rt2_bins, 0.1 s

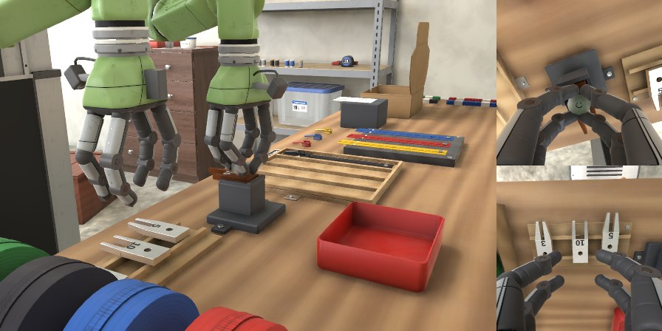R 409 -168 112, 0 0 -100, -1 100 0, 42, tips 18 -29 146, 18 29 147, -18 29 147, -18 -29 147. L 439 34 88, 0 0 -100, -36 -93 0, 1, tips 18 8 146, 18 -8 146, -18 -8 145, -18 7 145. Base. Camera 779 -558 289, -46 84 -29, 88 48 -1

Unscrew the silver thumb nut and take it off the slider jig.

0 128 128 128 128 128 128 170 128 128 128 128 128 128 128 128 128 128 128 128 128 128 128 128 129 170 255 128 127 127 128 129 127 128 129 127 128 126 127 128 128 128
